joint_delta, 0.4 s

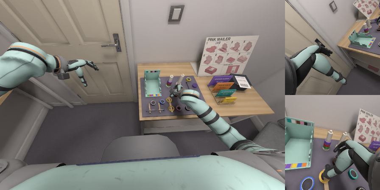R joints 8 38 -24 120 28 -82 109, 451 -231 892, 30 36 -88, 82 -57 5, 31, tips 13 9 92, 13 69 93, 5 37 62. L joints 36 77 -23 130 91 -74 61, 424 220 1098, 3 -19 -98, -93 36 -10, 81, tips 13 10 103, 18 -89 104, 3 -90 105. Torso joints 318. Base. Camera 93 -4 1434, 53 -3 -84, -6 -100 0

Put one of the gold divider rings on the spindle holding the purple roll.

R424423494482358552586495t500504499i500496499m500500497 L501499499499500499500500 B500500500
